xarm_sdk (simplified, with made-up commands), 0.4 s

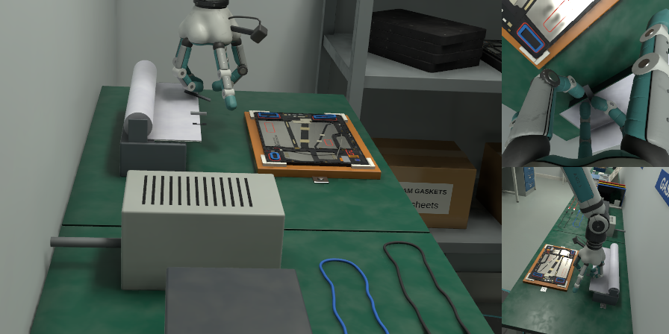R 644 114 70, 1 0 -100, 99 15 1, 18, tips 0 -17 131, 111 -36 131, 10 14 131, -10 14 131, -111 -36 130. Base. Camera 503 1506 488, 4 -93 -37, -100 -6 6
arm.set_servo_cartesian([643.9, 113.8, 70.2, 179.7, 0.1, 98.4])
arm.set_gripper_position(98)
arm.move_thumb(0.0, -16.6, 131.1)
arm.move_index(110.7, -36.0, 131.2)
arm.move_middle(10.1, 14.1, 130.8)
arm.move_ring(-10.4, 13.8, 131.3)
arm.move_little(-111.4, -36.4, 129.5)
base.move(0.0, 0.0, 0.0)

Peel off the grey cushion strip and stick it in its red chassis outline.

arm.set_servo_cartesian([641.9, 114.9, 70.2, 175.5, -0.1, 96.5])
arm.set_gripper_position(166)
arm.move_thumb(0.0, -23.3, 132.7)
arm.move_index(113.0, -36.7, 128.9)
arm.move_middle(13.8, 18.7, 132.6)
arm.move_ring(-14.1, 19.4, 133.0)
arm.move_little(-112.1, -36.0, 130.3)
